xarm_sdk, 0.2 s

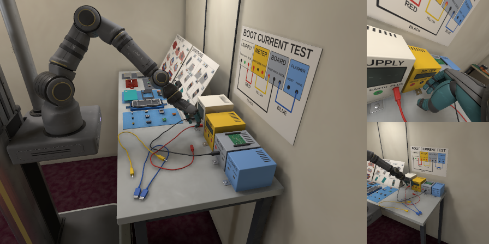R 551 -80 85, 28 12 -95, 57 -82 7, 22, tips 12 22 104, 18 57 105, 3 56 106. Base. Camera 307 -847 541, 22 84 -49, 97 -24 2
arm.set_servo_cartesian([550.6, -80.4, 85.2, 176.0, -17.0, 35.9])
arm.set_gripper_position(231)
arm.move_thumb(12.2, 21.9, 104.4)
arm.move_index(18.0, 56.6, 105.3)
arm.move_middle(3.4, 56.3, 105.7)
base.move(0.0, 0.0, 0.0)

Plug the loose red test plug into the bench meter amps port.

arm.set_servo_cartesian([547.4, -93.4, 90.0, 175.4, -17.4, 47.1])
arm.set_gripper_position(234)
arm.move_thumb(11.6, 22.0, 104.6)
arm.move_index(18.0, 56.5, 105.3)
arm.move_middle(3.4, 56.2, 105.7)
base.move(-0.1, 0.0, 0.0)
